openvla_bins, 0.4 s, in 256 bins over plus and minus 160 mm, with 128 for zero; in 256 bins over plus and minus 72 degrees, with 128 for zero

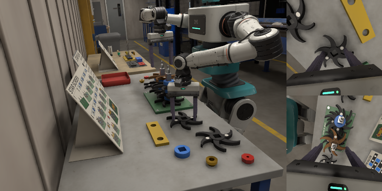R 101 -174 1232, 8 94 35, -95 17 -25, 97. L 180 106 993, 8 94 34, -97 -1 25, 80. Base. Camera 1272, -8 -93 -35

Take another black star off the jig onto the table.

131 164 142 128 128 128 194 128 128 128 128 128 128 140 128 128 128
